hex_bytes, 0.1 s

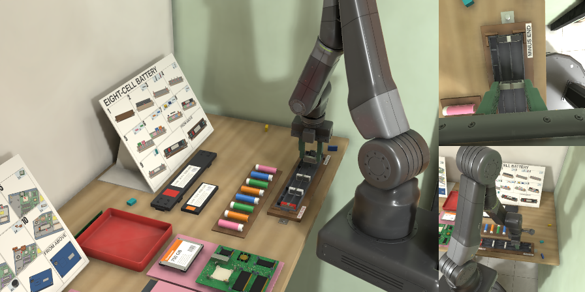R 265 784 1349, 5 99 13, 92 1 -39, 39. Base. Camera 842, 0 49 87, 100 1 0

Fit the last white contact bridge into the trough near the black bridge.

7FA80580A800800800BA5800800800
